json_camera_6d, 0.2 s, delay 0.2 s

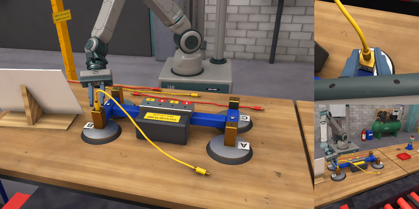R -211 -7 1017, 9 92 -39, -100 8 -5, 26. Base. Camera 606, -4 -87 -49
{"arm": {"position": [-0.211, -0.007, 1.017], "rotation": [0.012, -0.395, -0.919, -0.996, 0.077, -0.046], "gripper": 0.026}, "base": [0.000, 0.000, 0.000]}

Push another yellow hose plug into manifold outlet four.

{"arm": {"position": [-0.211, -0.018, 1.023], "rotation": [0.001, -0.389, -0.921, -0.996, 0.080, -0.035], "gripper": 0.026}, "base": [0.000, 0.000, 0.000]}
